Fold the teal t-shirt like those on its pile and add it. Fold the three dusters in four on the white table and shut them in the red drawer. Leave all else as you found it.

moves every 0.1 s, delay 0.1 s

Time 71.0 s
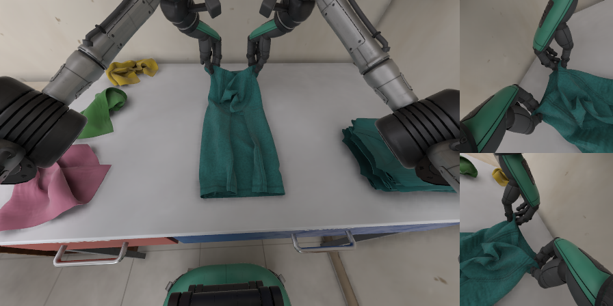C553 R520561374500600500439500579000t516542622i519558625m504556625r487552622l472553610e575545290 L483561374500600500447500415000t517456622i520441626m505442625r487447622l472446609e429541287 E497536

hold
hold
hold
hold
hold
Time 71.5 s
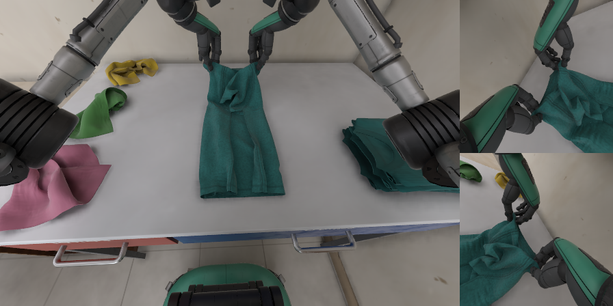C553 R520557371500600500439500579000t516542622i519558625m504556625r487552622l472553610e577545289 L483557371500600500447500415000t517456622i520441626m505442625r487447622l472446609e427541287 E497536

R500499499
hold
hold
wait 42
R500489490 L500489490
R501479481 L501479481
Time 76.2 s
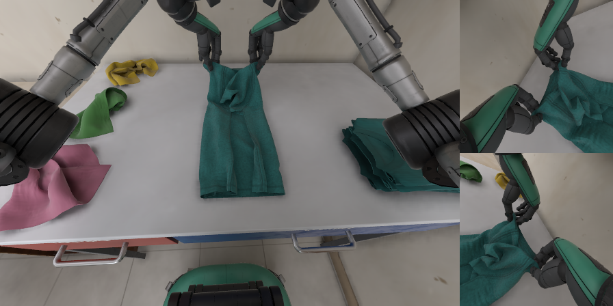C553 R520557371500600500439500579000t516542622i519558625m504556625r487552622l472553610e577545289 L483557371500600500447500416000t517456622i520441626m505442625r487447622l472446609e427541287 E497536

R501472475 L501472475
R501474475 L501475475
R501478477 L501478477
R501481479 L500481479e491492498
R501483480 L501483479
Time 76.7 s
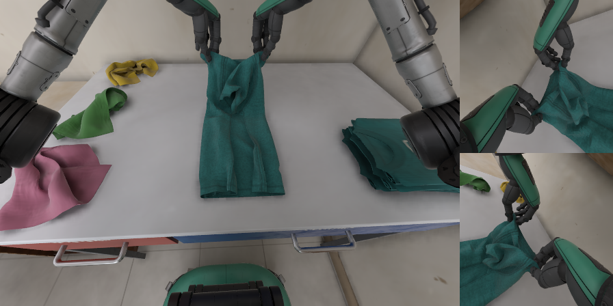C553 R521546359500600500439500579000t516542622i519558625m504556625r487552622l472553610e582543288 L484546360500600501447501415000t517456622i520441626m505442625r487447622l472446609e422539286 E497536

R501484479 L500484479
R501486480 L501485479
R501487481 L501486480
R501488482 L501488481
R501489482 L501489482
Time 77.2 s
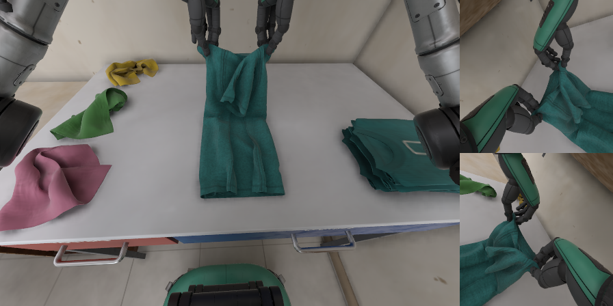C553 R521538350500600500439500579000t516542622i519558625m504556625r487552622l472553610e585542286 L484539350500600500447501415000t517456622i520441626m505442625r487447622l472446609e418537284 E497536

R501490483 L500491482
R501492485 L500493483
R500496490 L500496489499500501500
hold
hold
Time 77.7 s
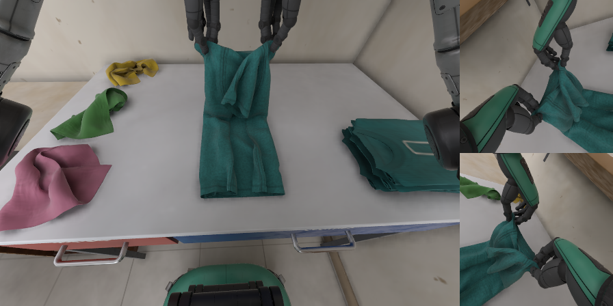C553 R521535343500600500439500579000t516542622i519558625m504556625r487552622l472553610e587541285 L485535343500600500447500415000t517456622i520441626m505442625r487447622l472446609e416537284 E497536

hold
R500499500
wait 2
R500500500 L500500500
Re503496497 L500501500e498498498
R500501500 Le497496496
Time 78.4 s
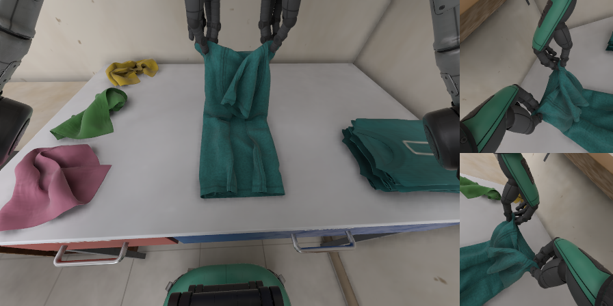C553 R521535343500600500439500579000t516542622i519558625m504556625r487552622l472553610e587541285 L485535343500600500447499415000t517456622i520441626m505442625r487447622l472446609e417537284 E497536

Re504493494 Le497494494
Re503494493 Le497494494
Re503492492 Le497492492
Re503490490 L500501500e497491491
R500501500e503488489 L500501500e497489490
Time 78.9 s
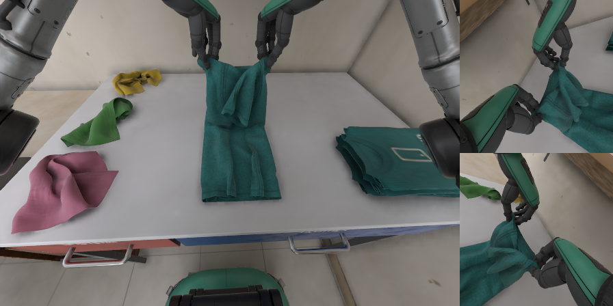C551 R521542346500600500439500579000t516542622i519558625m504556625r487552622l472553610e589545286 L485542346500600500447499415000t517456622i520441626m505442625r487447622l472446609e415541285 E497536

Re503487488 Le497488489
Re503486488 Le497487488
Re503485487 Le498486488
Re503485487 Le498486488
Re502485488 Le498486488
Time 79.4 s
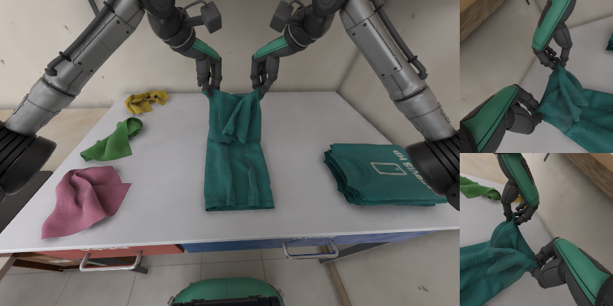C548 R521556353500600500439500579000t516542622i519558625m504556625r487552622l472553610e590552287 L484556353499600500447499415000t517456622i520441626m505442625r487447622l472446609e414548286 E497536

Re502485488 Le499486489
Re501484489 L500500500m500509496e499485489
Re501484489 Le499484489
Re501484489 Le499485490
R501499500e501484490 Le500486490
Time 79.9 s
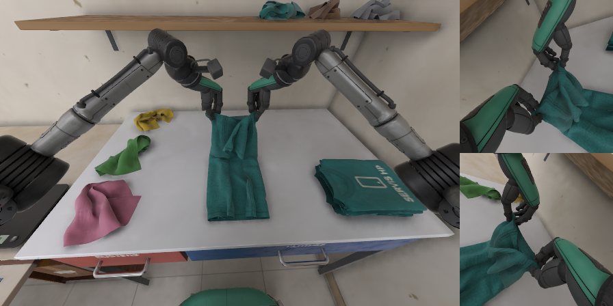C544 R520571360500600500439500579000t516542622i519558625m504556625r487552622l472553610e590558288 L484571359499600500446499416000t517456622i520441626m504442625r487447622l472446609e413554287 E497536

Re500484491 L500499500e500486491
R500499500e500484491 L500499500500500499500e500485491
Re499484491 Le500485491
Re499484491 L500499500e501484491
Re499486493 Le501486493
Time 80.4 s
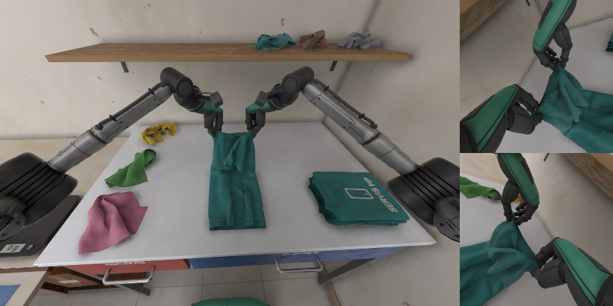C541 R520583365500600500439500579000t516542622i519558625m504556625r487552622l472553610e590563288 L483583364500600499446500416000t517456622i520441626m504442625r487447622l472446609e413560288 E497536

Re500489495 Le501490495
R500499500e500492496 L500500500e501493496
Re500493497 L500498500e501494497
Le500494498
hold
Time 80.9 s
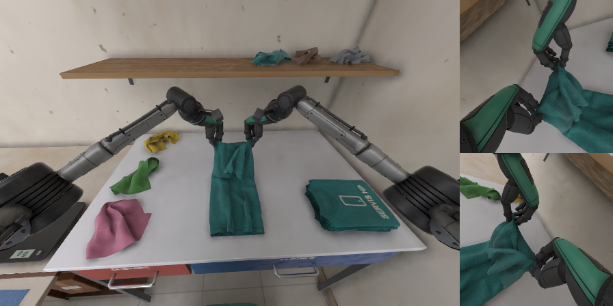C540 R520591368500600500439500579000t516542622i519558625m504556625r487552622l472553610e589565288 L483591367500600499446500416000t517456622i520441626m504442625r487447622l472446609e414562288 E497536

hold
hold
hold
hold
R501500490 L500500490
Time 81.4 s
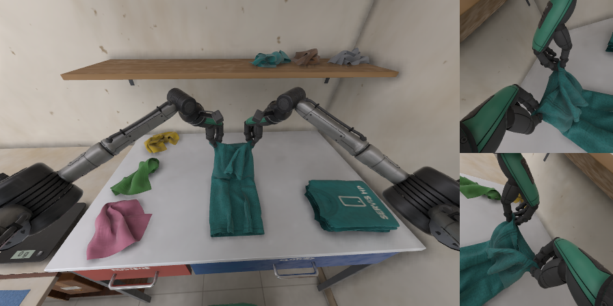C540 R520591368500600500439500579000t516542622i519558625m504556625r487552622l472553610e589565288 L483591367500600499446500416000t517456622i520441626m504442625r487447622l472446609e414562288 E497536

R501502482500499500500 L500502481501501500500
R502504476 L500504476
R501505477500498500500 L501505476500501500500
R502507477 L501507476500501500500
R502508478500499500500 L501508476
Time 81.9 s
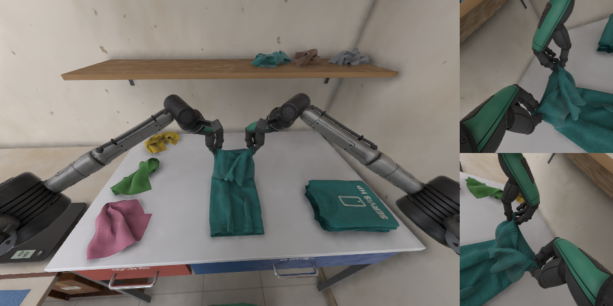C540 R521593359500600500438500578000t516542622i519558625m504556625r487552622l472553610e594567284 L484593358500600500445500416000t517456622i520441626m504442625r487447622l472446609e409564285 E497536

R501509477500499500500 L500509477500502500500
R501510477500498500500 L500509477
R501511477 L501511476
R501513476 L502513475
R501516476 L501516475499501501500
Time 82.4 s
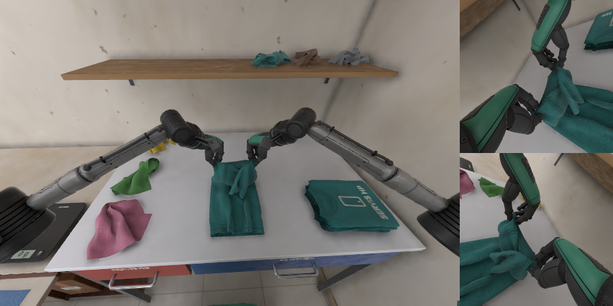C540 R521599347500600501436499577000t516542622i519558625m504556625r487552622l472553610e601569278 L484599346500600501444501417000t517456622i520441626m504442625r487447622l472446609e403568279 E497536

R502518476499499499500 L501518475
R502519476 L500519475
R501520476500499500500 L501520476
R501521478 L501520478500501500500e491505487
R501520480 L501520479e492504488
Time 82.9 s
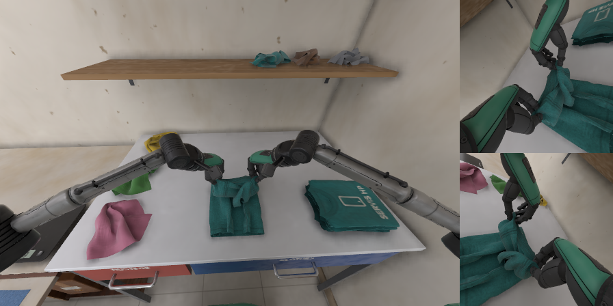C540 R522608335500600500435500576000t516542622i519558625m504556625r487552622l472553610e606571270 L485608334499600500443500418000t517456622i520441626m504442625r487447622l472446609e399572273 E497536

R501518482 L501518481
R501518483 L501518483
R501517484 L500517485
R501516485 L500516485
R501516485 L500516485
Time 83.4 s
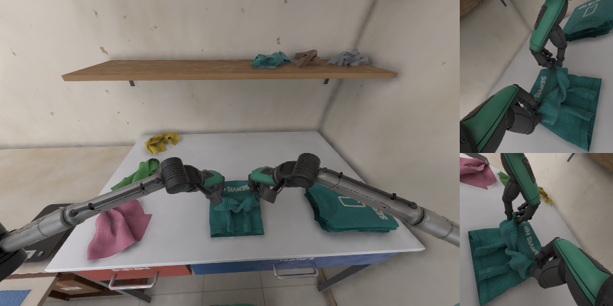C540 R522618327500600500435500576000t516542622i519558625m504556625r487552622l472553610e610573263 L485618325499600500442500418000t517456622i520441626m504442625r487447622l472446609e396576268 E497536

R501516486 L501515486
R501516487 L501516487
R501515488 L501516488
R500515489 L500515489
R501514491 L500514491
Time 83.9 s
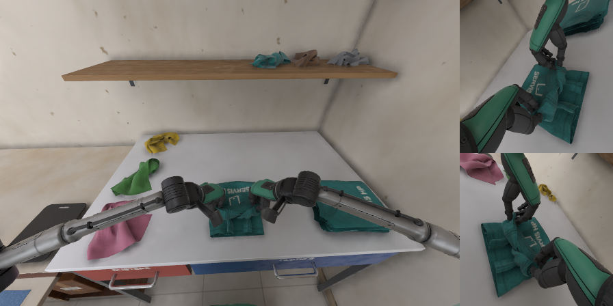C540 R523626320500600500435500576000t516542622i519558625m504556625r487552622l472553610e612574259 L485626319499600500442500418000t517456622i520441626m504442625r487447622l472446609e394579264 E497536

R500509494 L500509495
hold
R500500500
L500499500
hold
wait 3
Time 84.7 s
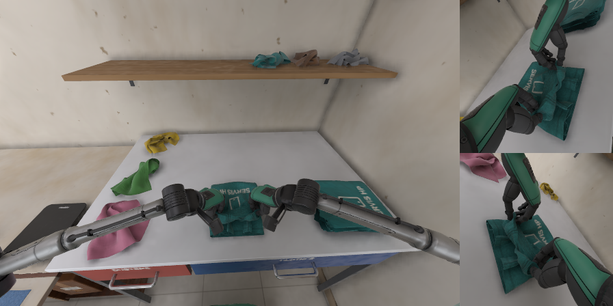C540 R523629318500600500435500576000t516542622i519558625m504556625r487552622l472553610e612574257 L485629317499600500442500418000t517456622i520441626m504442625r487447622l472446609e394580262 E497536

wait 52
R500491509 L499491509
R499482518 L499481518
R499477524 L499477523
R498480522 L499481522
R499484519 L499485519
R499487516e495496512 L499488516
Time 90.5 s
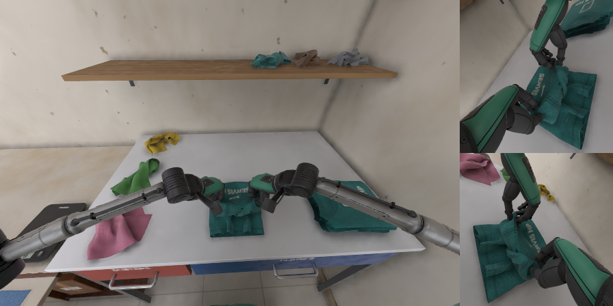C540 R522622326500600500435500576000t516542622i519558625m504556625r487552622l472553610e610574262 L485622325499600500442500418000t517456622i520441626m504442625r487447622l472446609e396578266 E497536

R500491514 L499491514
R500495512 L499494512
R499499510 L500498510
R500503509 L500502509
R500506507 L500506507
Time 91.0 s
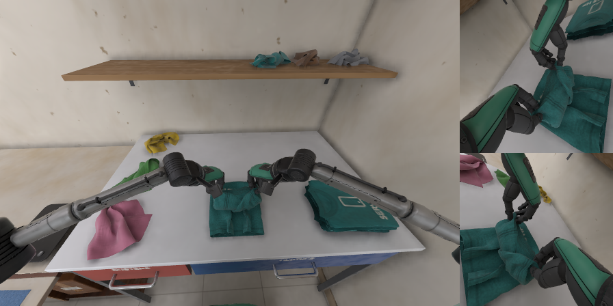C540 R522618333500600500435500576000t516542622i519558625m504556625r487552622l472553610e608573266 L485618332499600500442500418000t517456622i520441626m504442625r487447622l472446609e398576270 E497536

R500507505 L499508505
R500507501 L499508501e499500499
R500508498 L499508498e498500499
R500509495 L500508496e498501497
R500509494 L501509493
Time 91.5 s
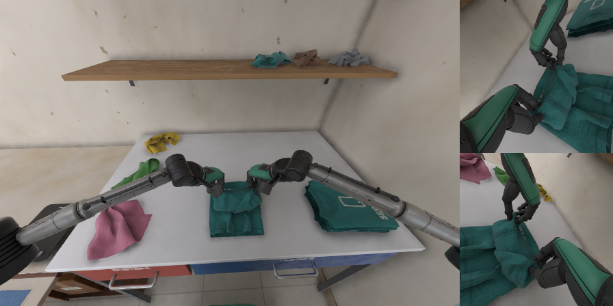C540 R522621335500600500435500576000t516542622i519558625m504556625r487552622l472553610e607574267 L485621333499600500442500418000t517456622i520441626m504442625r487447622l472446609e398577270 E497536

R501508492 L501509491
R501510489 L500511489
R501511485 L500511486
R501511485 L501510485
R500507489 L501506489
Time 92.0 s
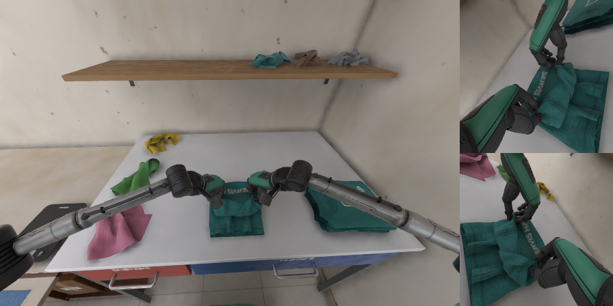C540 R522626330500600500435500576000t516542622i519558625m504556625r487552622l472553610e608575264 L485627329499600500442500418000t517456622i520441625m504442625r487447622l472446609e397579267 E497536

R500503495 L500503495
hold
hold
hold
hold
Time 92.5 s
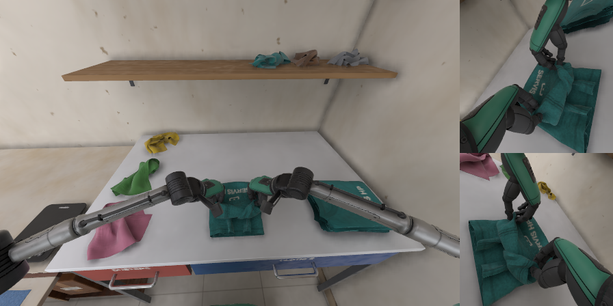C540 R522628327500600500435500576000t516542622i519558625m504556625r487552622l472553610e609576262 L485628326499600500442500418000t517456622i520441625m504442625r487447622l472446609e397580266 E497536

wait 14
R500490503 L500490503
R500480507 L500480506
R499473511 L500474510
R499473513 L499474512
R499474515 L499473515r500501500
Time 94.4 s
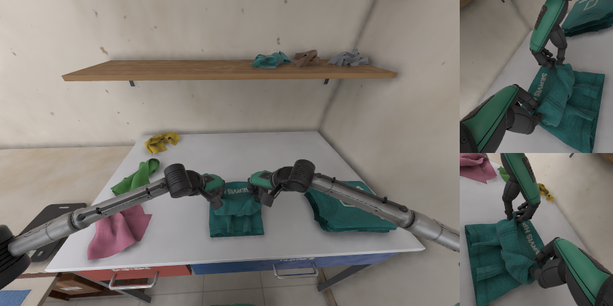C540 R522622330500600500435500576000t516542622i519558625m504556625r487552622l472553610e609574264 L485622328499600500442500418000t517456622i520441626m504442625r487447622l472446609e397578268 E497536

R499473516 L499472517
R499470520 L499471519
R499467523 L499468523
R499466528 L499466527e508483518
R498466530 L499466530
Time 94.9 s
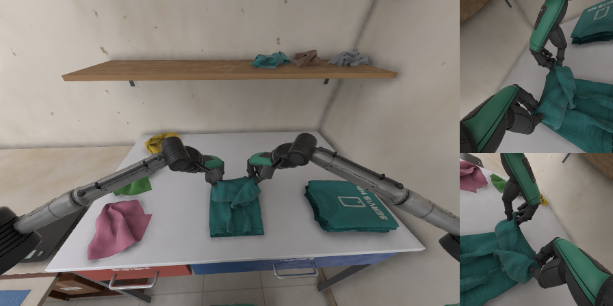C540 R522608339500600500435500576000t516542622i519558625m504556625r487552622l472553610e605572271 L484608337499600500442500418000t517456622i520441626m504442625r487448622l472446609e399573274 E497536

R498471531 L498471531
R499477530 L499477530
R499485529 L499485530
R499491529 L498491530
R499495530 L498495529
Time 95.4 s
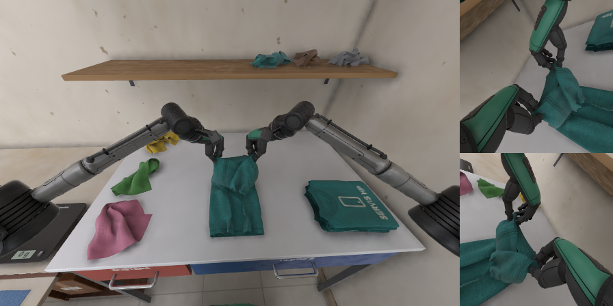C540 R521595354500600500435500576000t516542622i519558625m504556625r487552622l472553610e597568281 L484595352499600500442500418000t517456622i520441626m504442625r487448622l472446609e406566282 E497536

R498495530 L499495529
R498496528 L499496527
R499497524e487492512 L499497525
R500498518 L499498518
R500498512 L500498512
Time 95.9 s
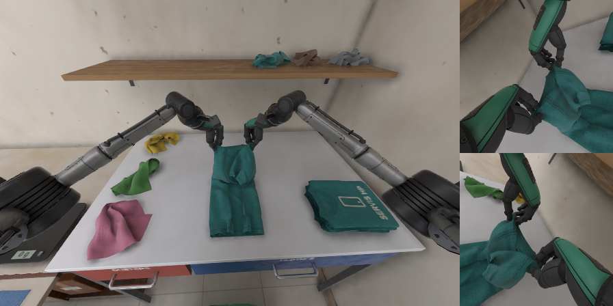C540 R520593368500600500435500576000t516542622i519558625m504556625r487552622l472553610e589566288 L483593366499600500442499418000t517456622i520441626m504442625r487448622l472446609e413563287 E497536

R499502505 L500502506
R500504502 L499505502
R500508500 L499509500
R500510499 L500509499
R500509496 L500509496
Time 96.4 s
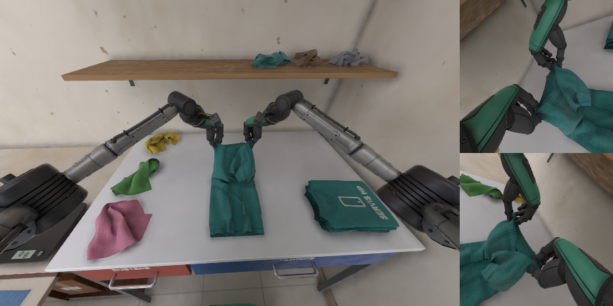C540 R520594372500600500435500576000t516542622i519558625m504556625r487552622l472553610e587565290 L483594370499600500442500418000t517456622i520441626m504442625r487448622l472446609e415563288 E497536

R501506492 L500506492
R501504486 L500505486
R501503481 L501503480
R501504476 L501503476e485503491
R502503475 L501503474
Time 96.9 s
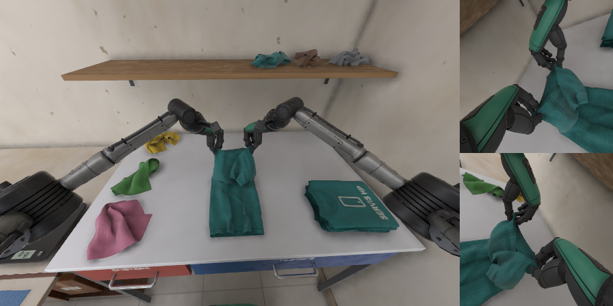C540 R520598367500600500435500576000t516542622i519558625m504556625r487552622l472553610e590568286 L483598365499600500442500418000t517456622i520441626m504442625r487448622l472446609e412566286 E497536

R502505474 L501505474
R501505475 L501506475
R501508476 L501508477
R501511477 L501511477
R501514476 L501514476
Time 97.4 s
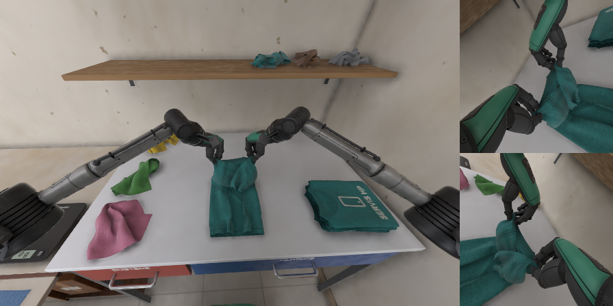C540 R521600354500600501435499576000t516542622i519558625m504556625r487552622l472553610e598570280 L484601353499600501442500418000t517456622i520441626m504442625r487448622l472446609e405568281 E497536

R501517475 L501516476
R501519476 L501518476
R502520478 L501519477
R501519480 L500520479
R501518482 L501518482
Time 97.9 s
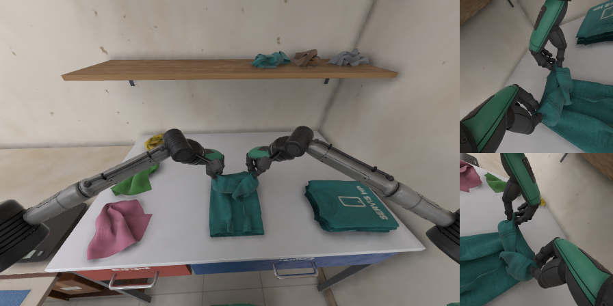C540 R521609343500600501435500576000t516542622i519558625m504556625r487552622l472553610e604572272 L484609341499600501442500418000t517456622i520441626m504442625r487448622l472446609e401572275 E497536

R501517484499499500500 L501517485
R501516485 L501516486
R501516487 L500516487
R501516487 L500515487
R501515488 L500515488
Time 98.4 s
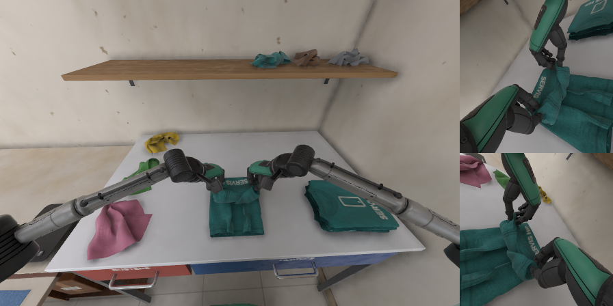C540 R522617335500600500435500576000t516542622i519558625m504556625r487552622l472553610e607574267 L485618333499600500442500418000t517456622i520441626m504442625r487448622l472446609e398576270 E497536

R500514489 L501515489e496502494
R500514490 L501514490
R501514492 L501513492
R501514493 L500514493
R501513495 L499513495
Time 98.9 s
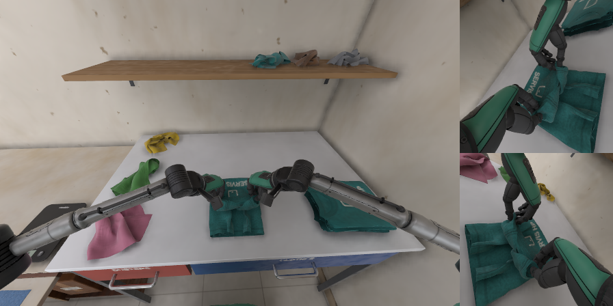C540 R522625329500600500435500576000t516542622i519558625m504556625r487552622l472553610e608575263 L485625328499600500442500418000t517456622i520441626m504442625r487448622l472446609e397578267 E497536

R500508496 L499508496
L500503498
hold
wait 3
R500500501
hold
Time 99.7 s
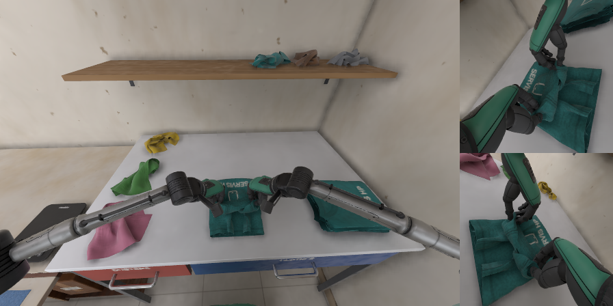C540 R522629328500600500435500576000t516542622i519558625m504556625r487552622l472553610e609576262 L485629326499600500442500418000t517456622i520441626m504442625r487448622l472446609e397580266 E497536

R500500501
hold
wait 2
R501501497 L500501497
R501502495 L500502495
R501503493 L500503494
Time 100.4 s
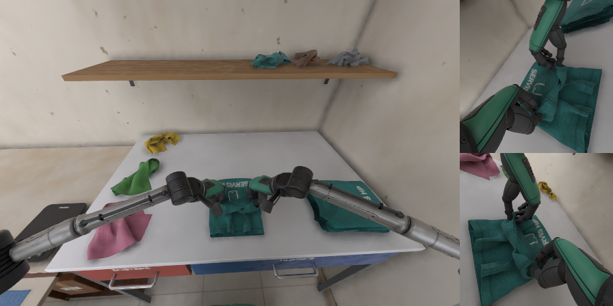C540 R522629328500600500435500576000t516542622i519558625m504556625r487552622l472553610e609576262 L485629326499600500442500418000t517456622i520441626m504442625r487448622l472446609e397580266 E497536

R500502494 L500502494t502480491i500517494
R500502495t502518492i501487495m501494497r500501500l500502500 L500502494t501486494i500513495m500506497
R501501496t500504499i502495498m501499499r500504500l500505500 L499501495t500489496i500512496m500506498
R501501496t499494502i502500500m500502500r500507500l500507500 L499501497t500493497i500509497m500504498r500498500l500498500
R502501497t499492502i502502500m500504500r500507500l500507500 L499501498t499502500i500504499m500500499r500495500l500495500
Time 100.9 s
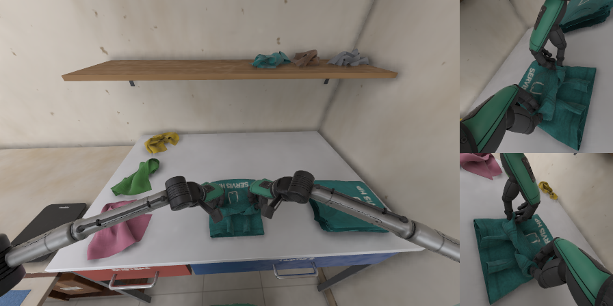C540 R523630325500600500435500576000t516542622i520558625m504556625r487554622l472555610e609576260 L485630323499600500442500418000t517457623i520441626m504443625r487448622l472446609e396580264 E497536

R502501498t499490501i501504500m500505500r500506500l500506500 L499501498t498509502i500499500m500497500r500493499l501494500
R502500498t499493501m500503500r500503500 L498500497r500494500l500494500
R501500498t500495500i500504500m500503500r500504500l501504500 L498500497t498511502i501495500m500494501r500493500l500493500
R501500497m500502500l501504500 L498500497t499504500i501498500m500498500r500497500l500496500
R501500496t500497500i500504500m500504500r500504500l500504500 L499500497t500505500i500495500m500495500r500494500l500494500
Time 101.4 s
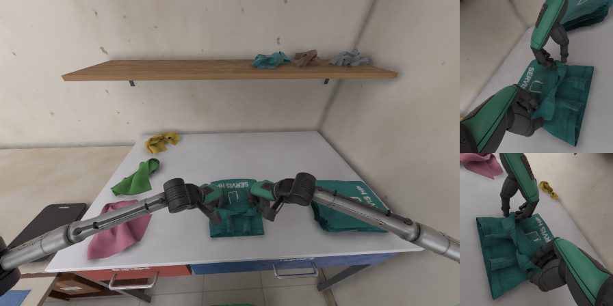C540 R523630324500600500435500576015t515531624i521561625m504562625r487562622l472564610e610576259 L484630322499600500442500418012t515467625i521439626m504439625r487440622l472438609e395580263 E497536

R501500496 L499500496t500500499i500499500m500499500r500498500l500498500
R501501495t500498500i500503500m500503500r500503500l500502500 L500501494t500504500i500496500m500496500r500496500l500496500
R501501493t500497500i500503500m500502500r500503500l500503500e504495498 L500501492t500502500i500499500m500499500r500499500l500498500
R501501490t500498500 L500501490t500504500i500497500m500497500r500497500l500497500
R501500489t500498500i500502500m500502500l500502500 L500500489t500502500
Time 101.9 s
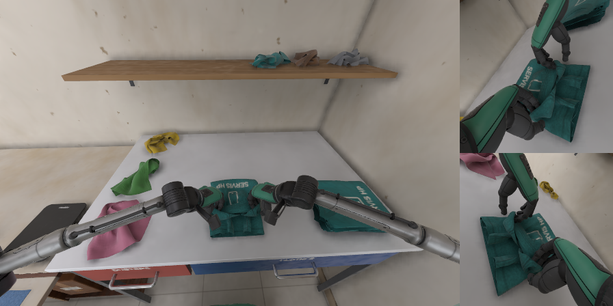C540 R524631322500600500435500576023t515528624i521566625m504566625r487567622l472568610e612575258 L484631320499600500442500418022t515472624i521434626m504435625r487434622l472432609e394580262 E497536

R501501486 L500501487t500502500i500498500m500497500r500497500l500498500
R501501486t500498500i500502500m500502500r500502500l500502500 L500501487t500502500i500498500l500498500
R501501486 L501501486m500498500r500498500l500498500
R501501487 L501500487
R501501487 L501501487
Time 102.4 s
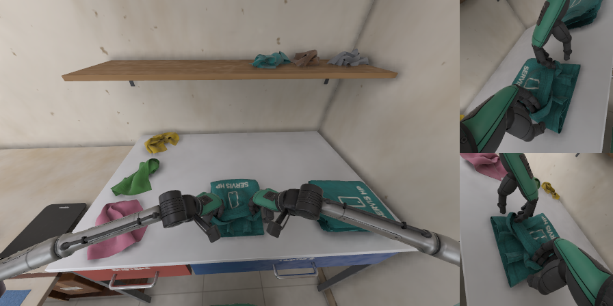C540 R524631315500600500435500576028t515525624i521569625m504569625r487570622l472571610e614573255 L484631314499600500442500418028t514475624i521431626m504431625r487431622l472429609e392581259 E497536

R500501487 L500501488
R500501487 L500501487
R501501488 L500501487
R501501488 L501501487
R501501487 L501502487
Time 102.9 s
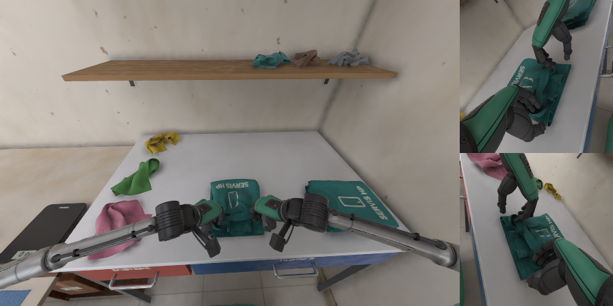C540 R525632309500600500435500576029t514525624i521569625m504569625r487570622l472572610e616571252 L484632307499600501442500418029t514475624i521431626m504431625r487430622l472429609e391581256 E497536

R500501487 L501501488
R500502488 L500501488
R500501492 L500500492
hold
hold
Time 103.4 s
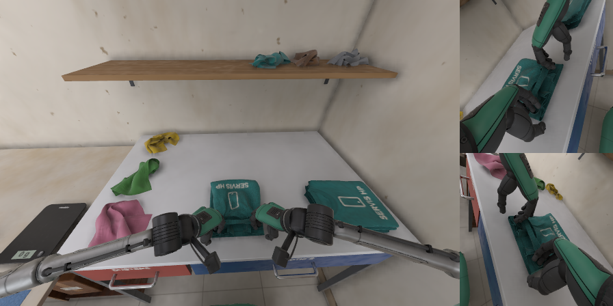C540 R525632303500600500435500576029t514525624i521569625m504569625r487570622l472572610e617570249 L485632301499600500442500419029t514475624i521431626m504431625r487430622l472429609e390582254 E497536

L500500501
hold
hold
R501499495500497500500 L500500496500503499500
R501499491500493500500 L500500492500506499500
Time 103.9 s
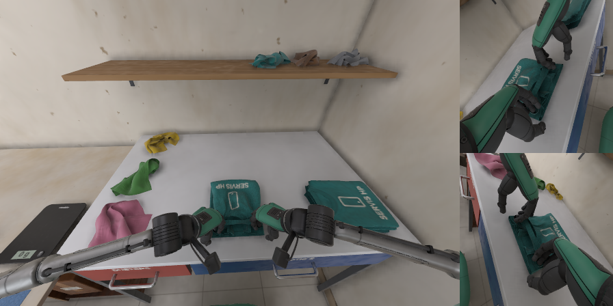C540 R525632303500600500435500576029t514525624i521569625m504569625r487570622l472572610e617570249 L485632301499600500442500419029t514475624i521431626m504431625r487430622l472429609e390582254 E497536

R502500488500491500500 L499500489500508500500
R502500489500491500500 L499499490500509500500
R503499491500492500500 L499499491500509500500
R502499493500492500500 L499499492500509500500
R502499495500491500500 L498499494500509500500
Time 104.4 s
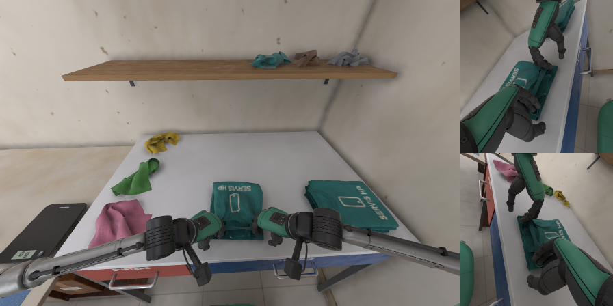C540 R526632299500600500425500566029t514525624i521569625m504570625r487570622l472572610e620566248 L484632297500600500432500427029t514475624i521431626m504431625r487430622l472429609e387579252 E497536

R503499497500491500500t501499500i500501500m500501500r500501500l500501500 L497498495500509500500t501502500i500499500m500499500r500499500l500499500
R504496500 L495496496500507500500
R504493501t500498500i500502500m500502500r500502500l500502500 L494493496500506500500i500498500m500498500r500498500l500498500
R503489501t500498500m500501500 L491490496500505500500t500501500
R504486502t500497500i500502500m500501500r500502500l500502500 L489487497500505500500t500502500i500498500m500498500r500498500l500498500e489482497
